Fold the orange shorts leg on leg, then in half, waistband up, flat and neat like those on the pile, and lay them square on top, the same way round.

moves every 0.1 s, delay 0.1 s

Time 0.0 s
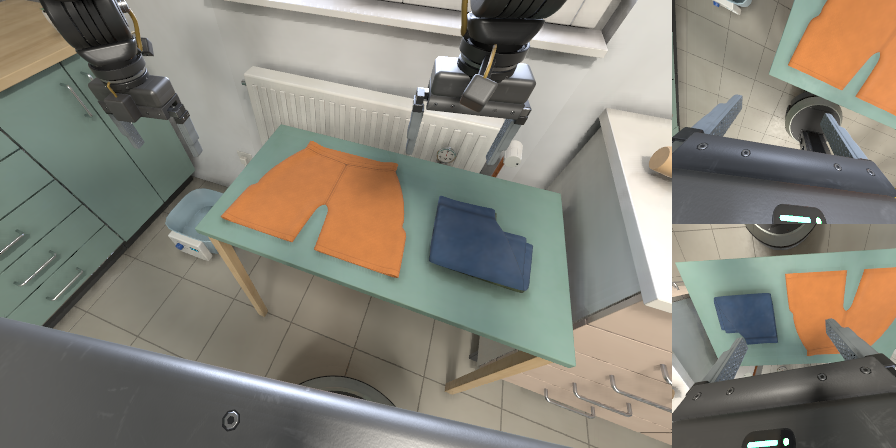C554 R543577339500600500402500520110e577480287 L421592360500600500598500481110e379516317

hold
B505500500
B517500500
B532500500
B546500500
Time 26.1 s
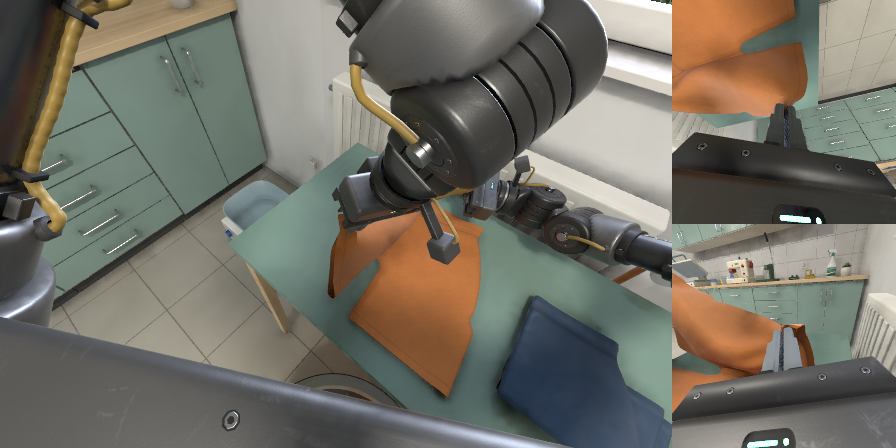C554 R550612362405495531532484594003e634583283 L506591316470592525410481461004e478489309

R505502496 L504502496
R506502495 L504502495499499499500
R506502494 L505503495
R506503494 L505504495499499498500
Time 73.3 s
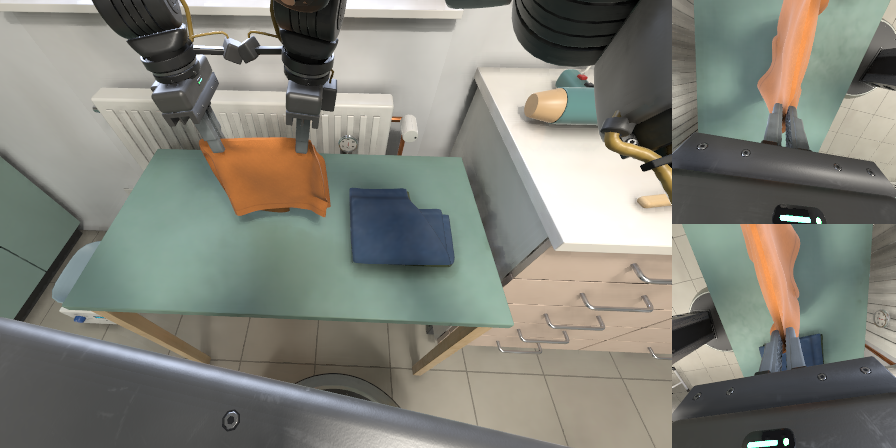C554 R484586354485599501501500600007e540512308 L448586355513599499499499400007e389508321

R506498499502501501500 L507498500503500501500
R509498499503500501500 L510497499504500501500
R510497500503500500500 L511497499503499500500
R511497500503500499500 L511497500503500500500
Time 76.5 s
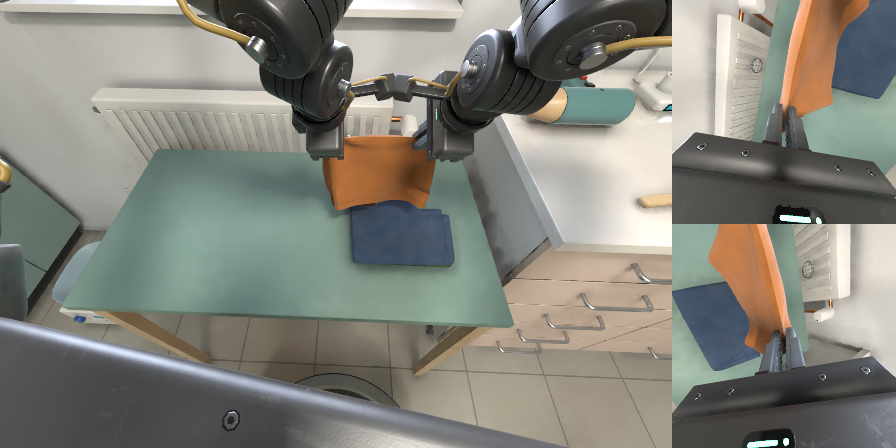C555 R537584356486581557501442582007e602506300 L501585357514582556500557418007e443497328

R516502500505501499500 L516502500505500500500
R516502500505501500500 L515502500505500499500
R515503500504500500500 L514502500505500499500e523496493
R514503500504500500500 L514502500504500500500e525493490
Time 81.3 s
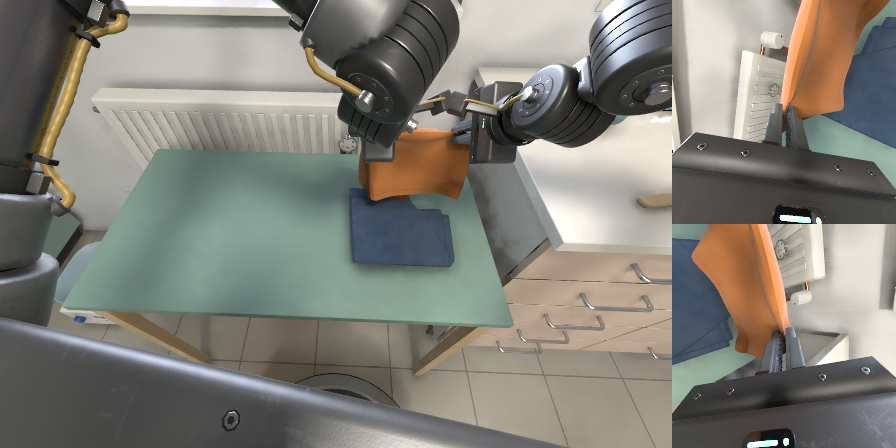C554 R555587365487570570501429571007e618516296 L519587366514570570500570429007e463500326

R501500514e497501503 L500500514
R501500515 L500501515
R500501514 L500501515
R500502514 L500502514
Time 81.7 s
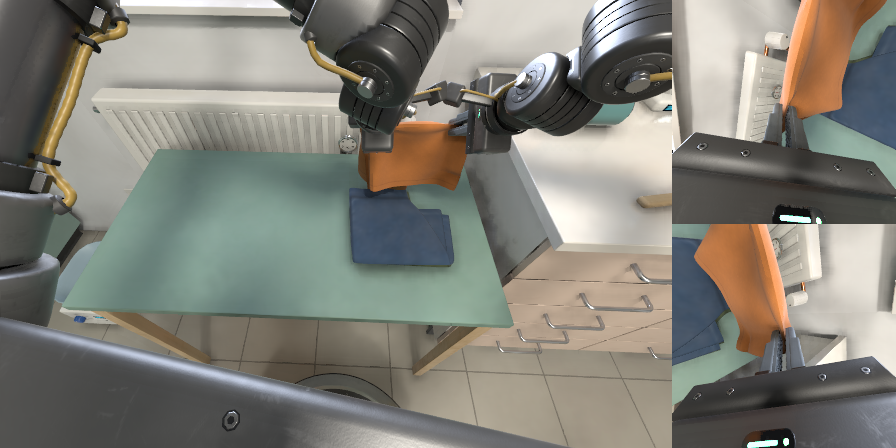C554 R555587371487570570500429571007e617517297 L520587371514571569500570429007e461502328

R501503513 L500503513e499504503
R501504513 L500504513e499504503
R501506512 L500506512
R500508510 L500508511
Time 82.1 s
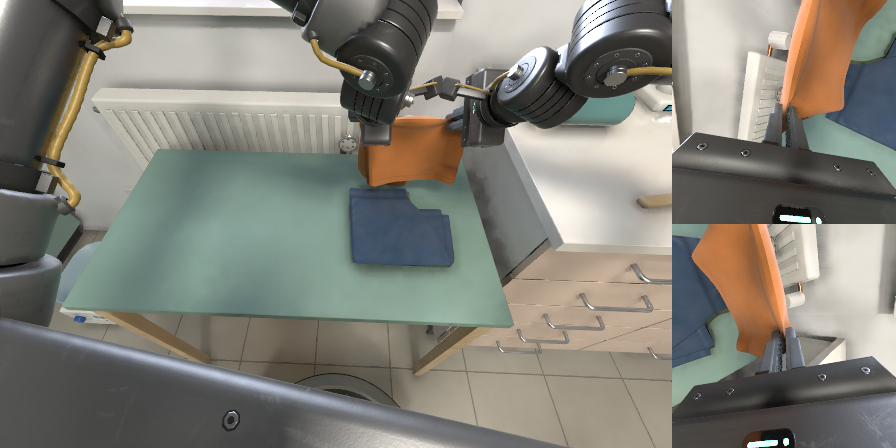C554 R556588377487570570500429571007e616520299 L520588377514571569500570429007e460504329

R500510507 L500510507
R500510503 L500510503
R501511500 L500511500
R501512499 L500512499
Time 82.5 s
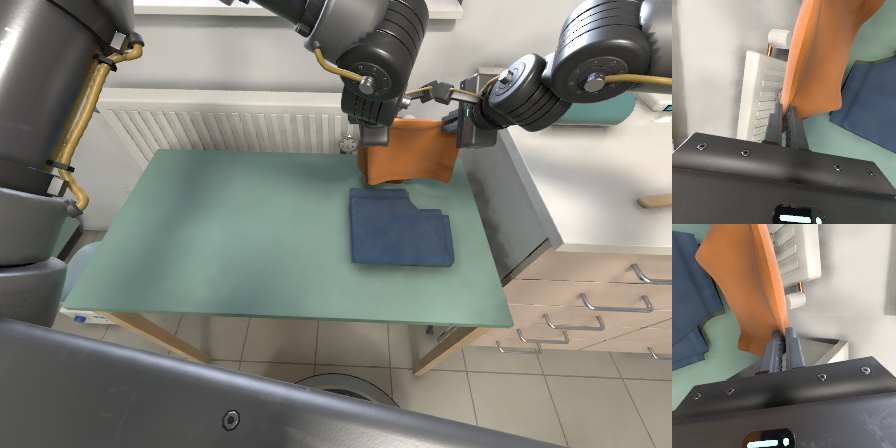C555 R556593380487570570500429571007e615524301 L520593380514570570500570429007e461508332

R500512499 L500512499
R500511498 L500512498
R500509496 L499510495
R500508492 L499507492
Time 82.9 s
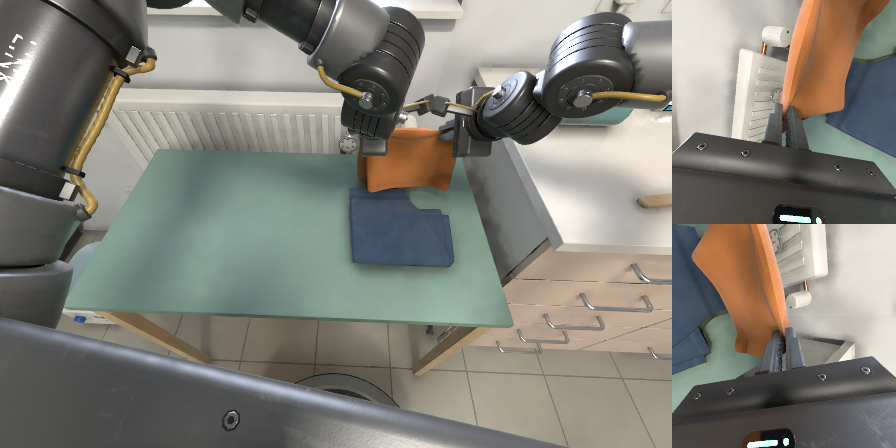C555 R556598379487570570500429571007e615527302 L520598380514571569500570429007e462511333

R499507489 L499507489
R500506487 L499506487e508499497
R500505486 L499505486
R500504485 L499503486
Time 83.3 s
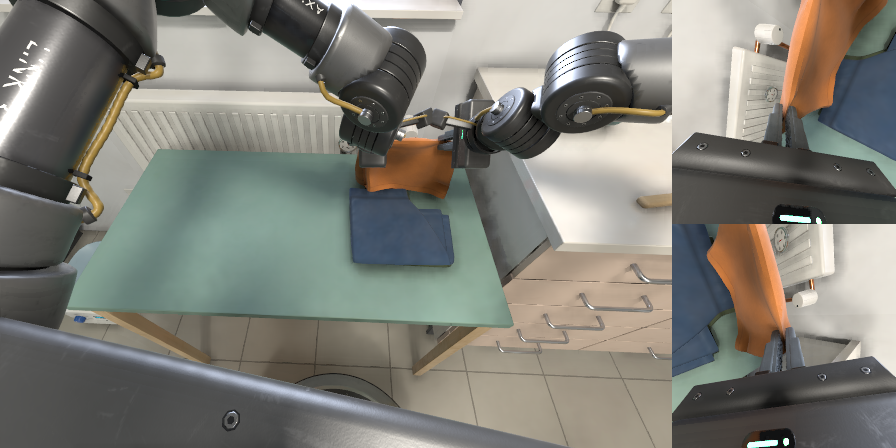C555 R556601375487570570500429571007e617528301 L520601375514570570500570429007e465512333

R499503485 L500503485
R499502485 L499502485
R500501485 L499502484
R500501485 L499501485
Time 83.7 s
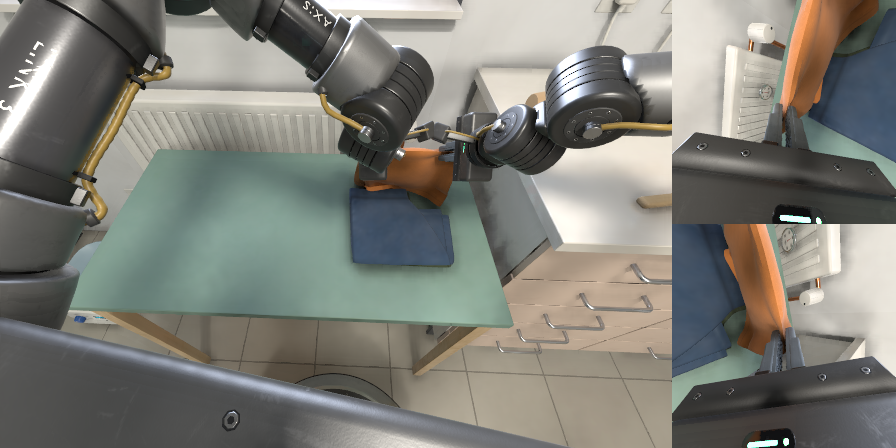C555 R555603369487570570500429571007e618528300 L519603370514570570500570429007e467512332

R499502486e500495498 L499501486
R499502486 L499502487
R499501487 L499502487
R500501488 L499501488
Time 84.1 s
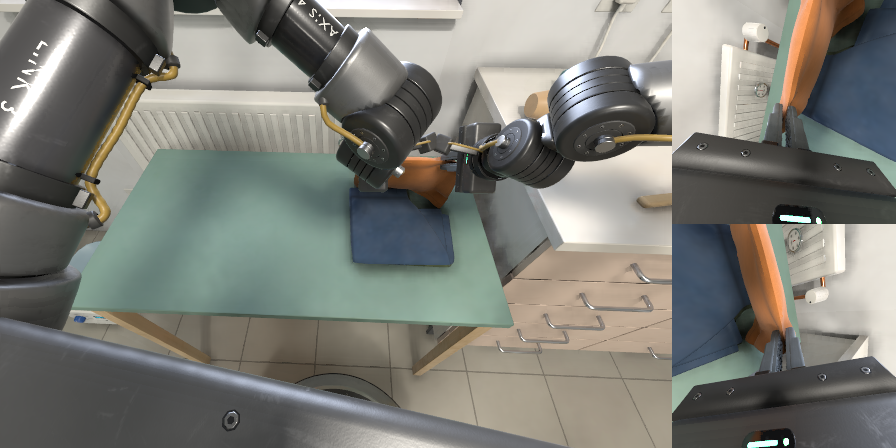C554 R555603363487570570501429571007e619527300 L519603364514570570500570429007e469511330

R500502488 L500502488
R500502489 L500502488
R500502490 L499502489e509497494
R499502490 L499502490
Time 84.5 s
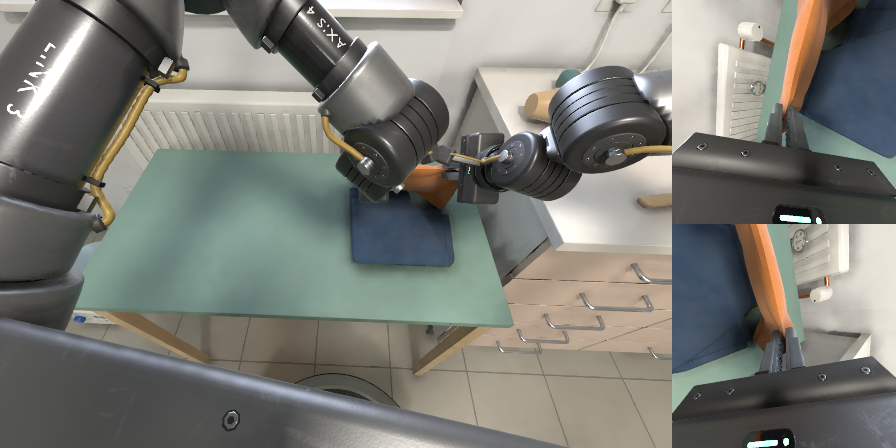C554 R555604358487570570501429571007e619526299 L519604359514570570500570429007e472510329

R499502490 L499502491
R500503491 L499502491
R500503492 L499502492
R500503492 L500503492
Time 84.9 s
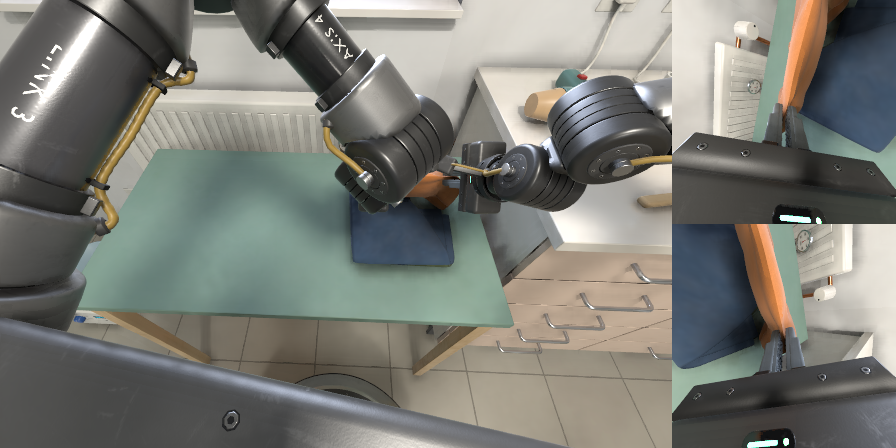C554 R555605354487570570500429571007e619526299 L519605355514570570500570429007e476510327

R500502492 L500503492
R500502494 L500502494
L499500497
L499500499
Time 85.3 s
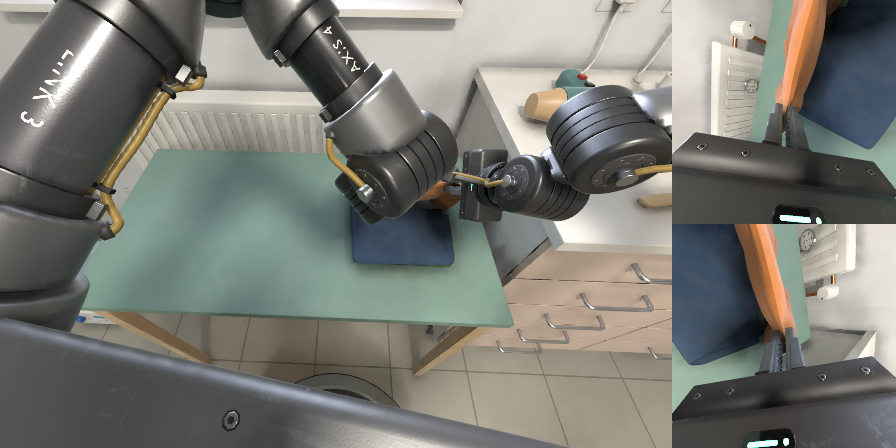C554 R555606351487570570501429571007e619526299 L519606352514570570500570429007e478510326

hold
hold
R500501497 L500501497
R500502494 L500502494
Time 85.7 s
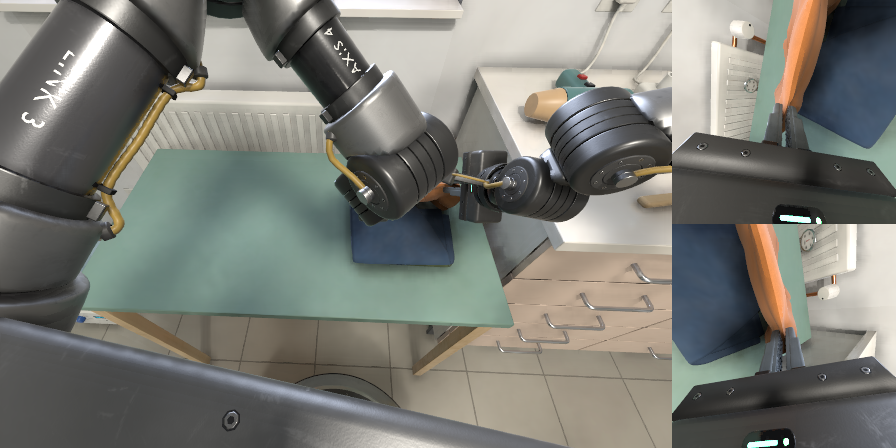C554 R555606351487570570501429571007e619526299 L519606352514570570500570429007e478510326

R500503492 L500503492
R500503492 L499503492
R499504491 L499504491
R499505491 L499505491
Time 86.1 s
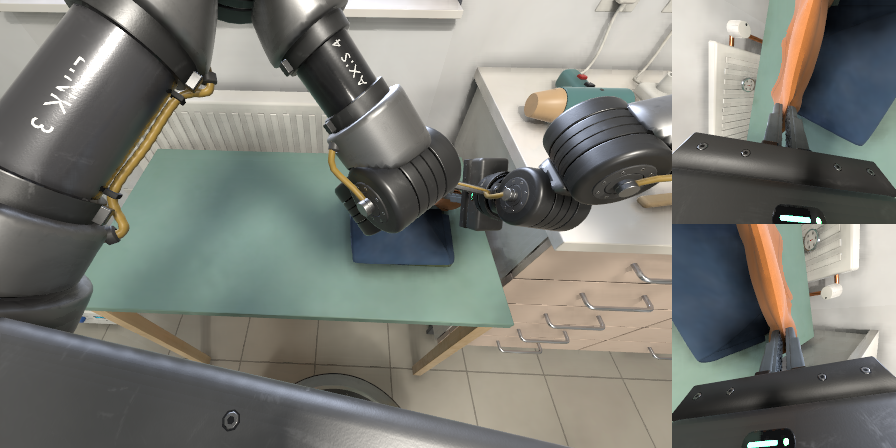C554 R554608348487570570500429571007e618527300 L519608348514570570500570429007e481511325

R500506490 L499506491
R500506490 L499506490499500500500
R500507490499500500500 L500507489
R500507490 L500508490
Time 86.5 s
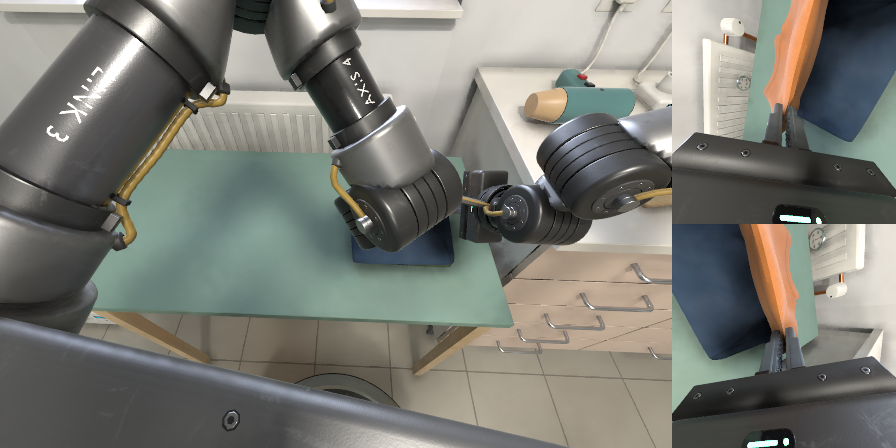C554 R554610344487570570501429571007e617528301 L518610344514571569500570428007e484513323

R500508490499500500500 L499509490499500500500
R499509490498500500500 L499508490
R499510490e493501505 L499509490499500501500
R500510491499500500500 L499510491499500501500
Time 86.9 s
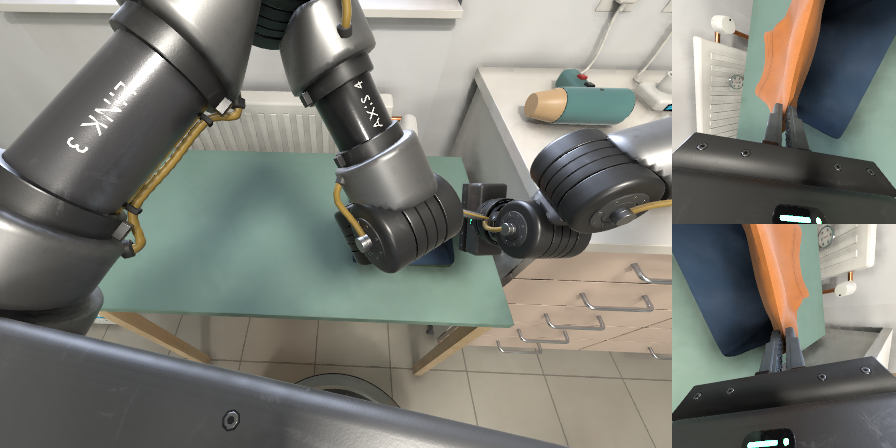C554 R554614340487572568500431572007e616529302 L518614340514572568500569427007e488515322

R500510491499500500500 L499511491498500500500
R500511491 L500511491
R500511492498500500500 L500511492
R500511492 L499511492499500500500
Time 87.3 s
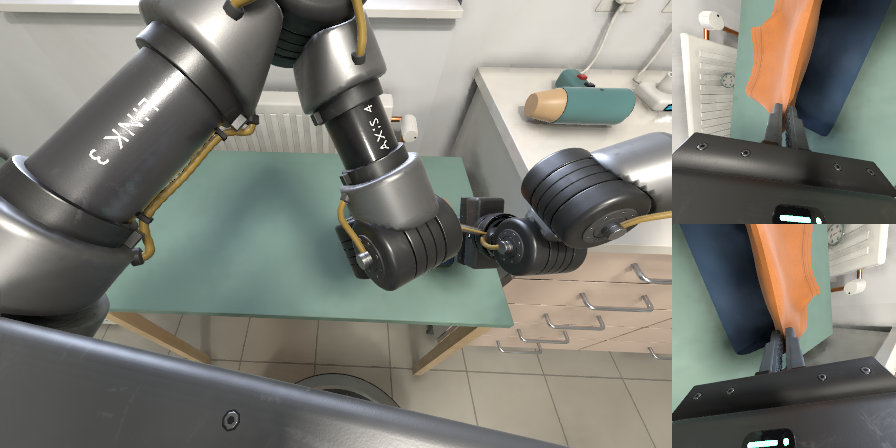C555 R554619336487573567500432573007e614531304 L518619336514573567500567426007e491519321

R500511493 L499511493e504512503
R499511494499500500500 L499510494499499500500
R500511495 L500511495499499500500
R500510495499501500500 L500510495499500501500e501514505
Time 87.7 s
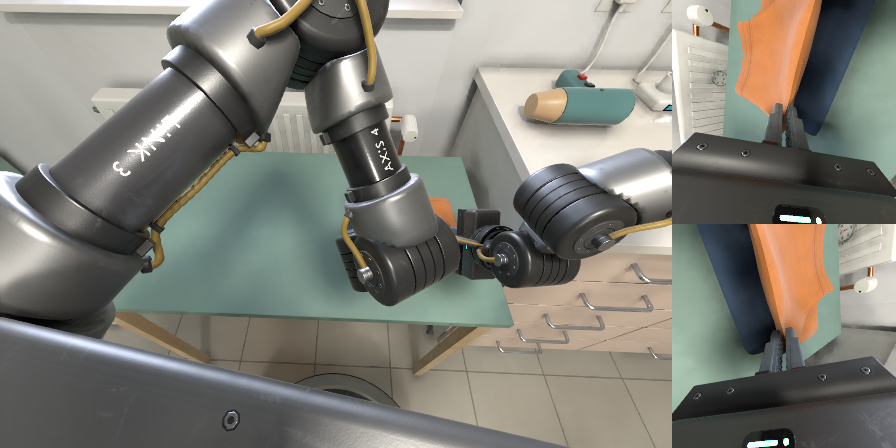C555 R554624333486574566501434575007e614537306 L518624333514574565500566425007e495525321

R500510495499501500500 L500510495e501514505
R499509497499500500500 L499509496499500500500
R500509497 L499509496
R501508496499500500500 L500508497499500500500
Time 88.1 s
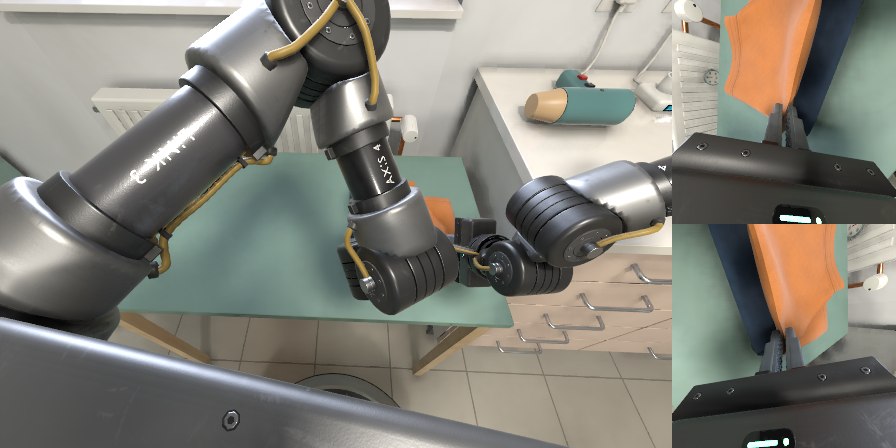C555 R554628331487575565501435576007e613540306 L518628332514575564500565424007e495529322

R500507497 L500507497
R499506499 L499506498499500500500e498508504
R500503499
hold
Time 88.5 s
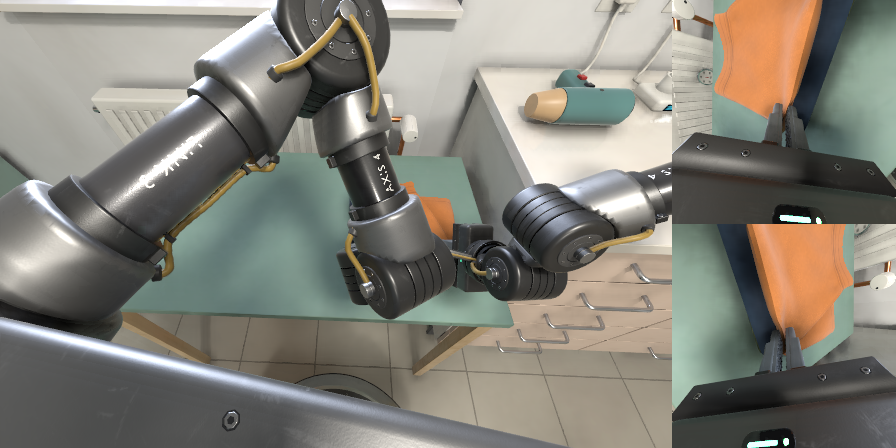C554 R554631331487575564501435576007e614543307 L518631331514576563500564423007e496532323

hold
R500500500
R500500500499500500500
R499501499 L499501500
R499501499 L498502499
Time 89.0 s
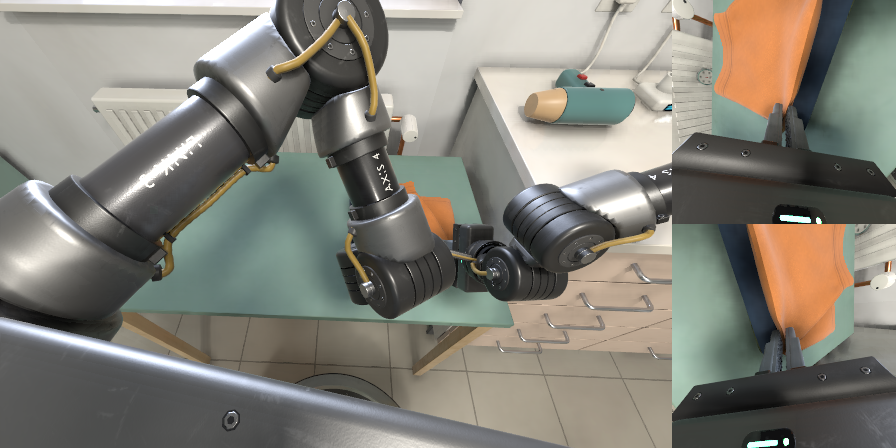C554 R554631330487576564501435576007e614543306 L518630331514576563500564423007e495533323

R498502498 L498502498499500500500
L498502498
R499501499499500500500
hold
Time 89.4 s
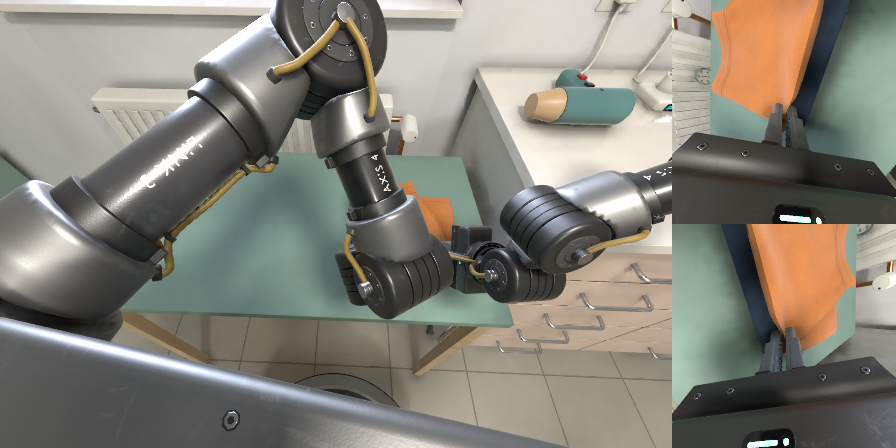C554 R553631330487576564501436576007e613543307 L517631331514576563500564423007e495533324

hold
R499499500500500500507 L499499500500500500507
R499498500500500500514 L499498500500500500515
R500498500 L499498499
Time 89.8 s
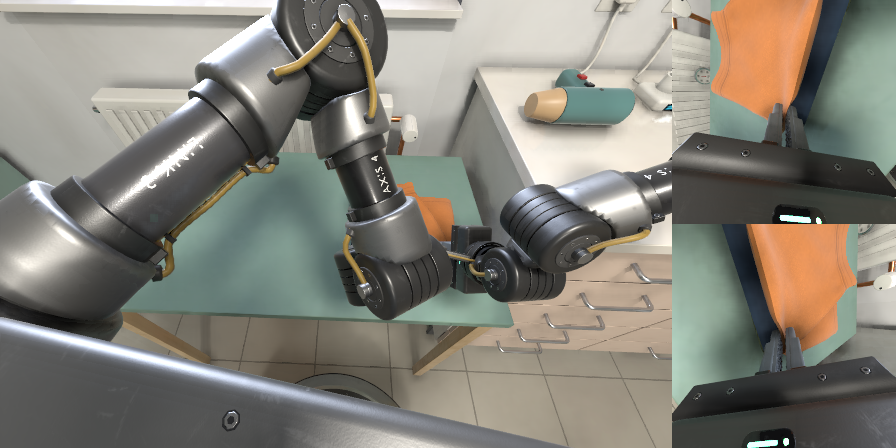C554 R553631330487576564501436577007e612543307 L517631330514576563500564423007e495533324

R500498500500500500515 L500498499499499500515
R500498500 L500498500
R500498500500500500507 L500497501500500500507
R500497500 L500497500
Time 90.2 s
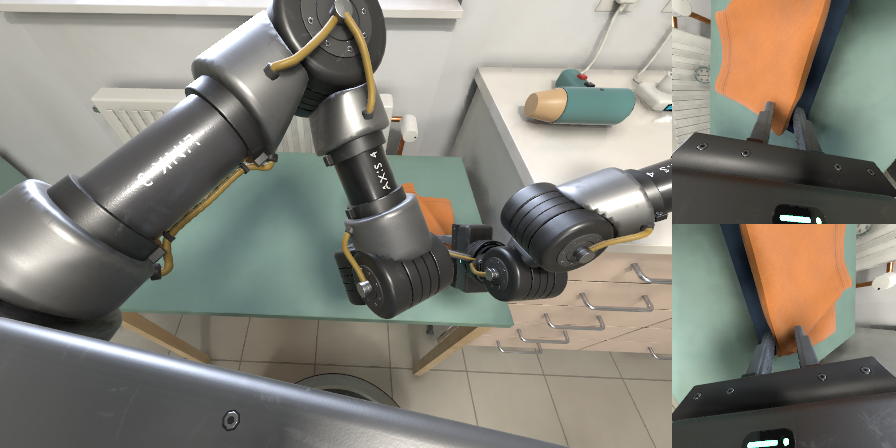C554 R553630330487576564501436577035e612542307 L517630330514577563500563422034e494532324

R499497499500500500507 L500498500500500500508e502495497
L500498500
R500498500500500500507 L500497500500500500507
R501498500 L500497500
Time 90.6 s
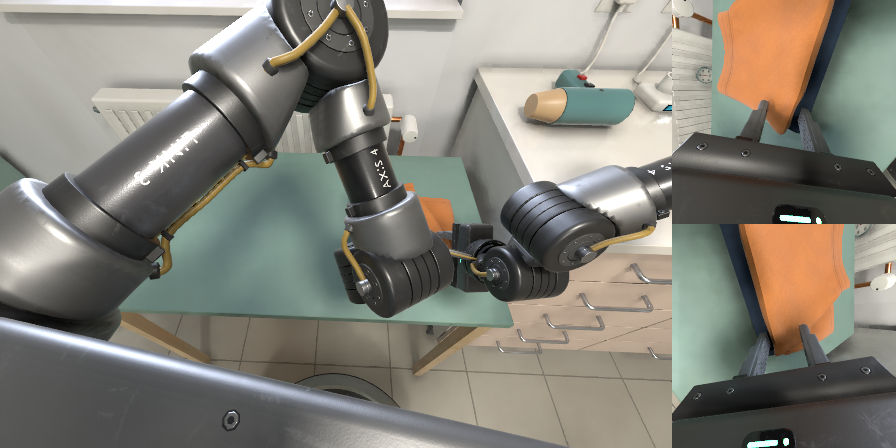C554 R553629330487576564501436577043e612541308 L517630330514577563500563422043e495531323

R500497500 L500497500
R500496498499500499500 L500497498499500500500e500494498
R500496496498500499500 L500497496498500500500e500490497
R500496495497500500500 L499496495497500500500e499488496
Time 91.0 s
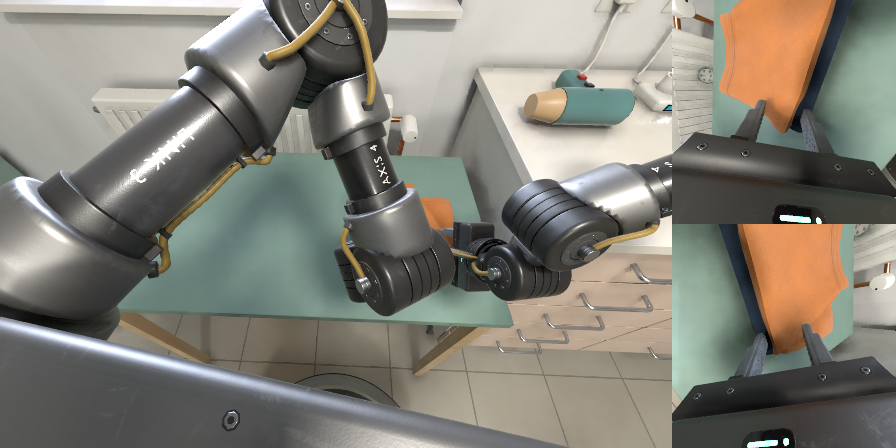C554 R553628329487577563501437577050e611539308 L517628330514577562500563422050e494529323

R500495494496500501500 L499495494497500500500e497487498
R500494494496500500500 L500494493496500500500e494488500
R499493493496500500500 L500493493496500500500
R499492494495500500500 L498493494495500500500
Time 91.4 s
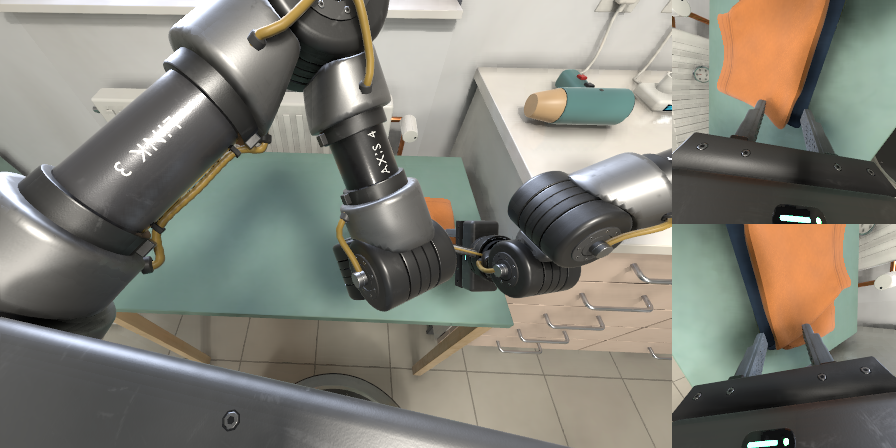C554 R553626327487580559501440580050e610535307 L517626328514580559500559419050e493524322

R499492494495500500500 L498492495495500501500
R500491494494500500500 L499491495494500501500
R500491494494500500500 L499490494493500500500
R500489495493500500500e505481491 L497489495493500500500
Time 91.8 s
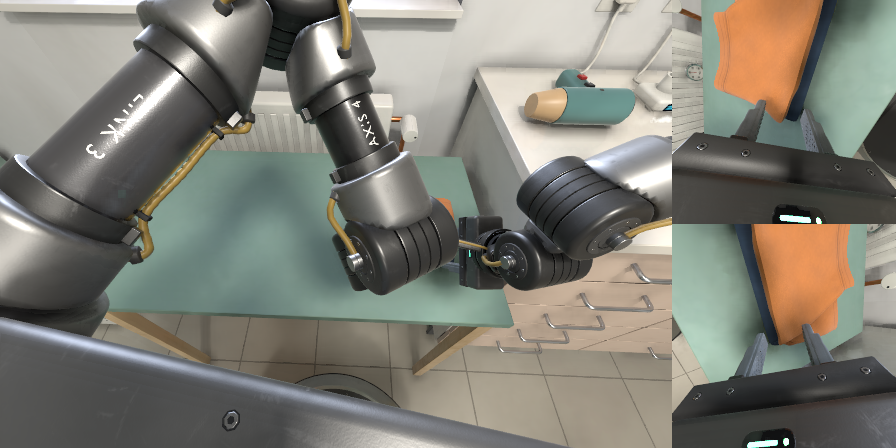C554 R553623324487584553501447585050e610528306 L517623325513584552500553415050e488519324

R500488494492500501500e505480489 L496488496493500500500
R500486494492500501500e507482488 L495487496492500500500
R500486495492500500500 L494486496492500500500
R501485496492500500500 L492486497492500500500
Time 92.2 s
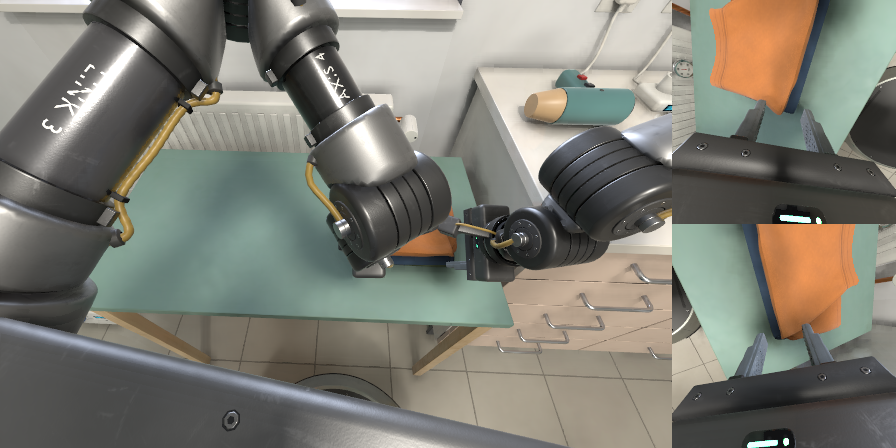C554 R553618322486589544502456590050e613521302 L515618323513589543500543410050e479515328

R502485497492500500500 L491485499492500500500
R502485497492500501500 L489485500492500501500
R503486498492500501500 L486485501492500501500
R504486498492500500500 L482485503492500500500
